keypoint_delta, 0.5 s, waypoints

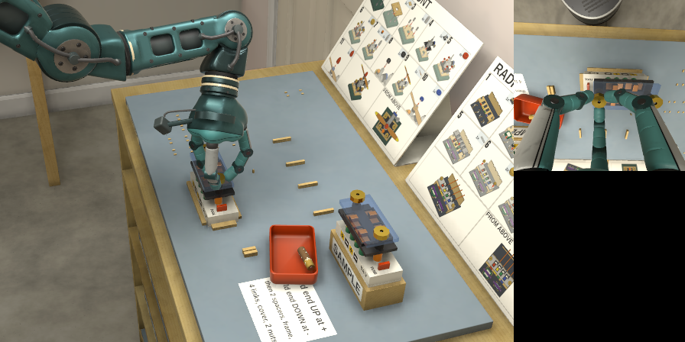R -49 798 1036, 0 100 0, 18 0 98, 19, tips 0 -19 152, 15 9 151, -15 9 152. Base. Camera 1737, 1 61 80, 100 -2 0

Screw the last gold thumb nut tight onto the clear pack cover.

R500500500525499496473499503t500496500i503502500m497501500 B500500500
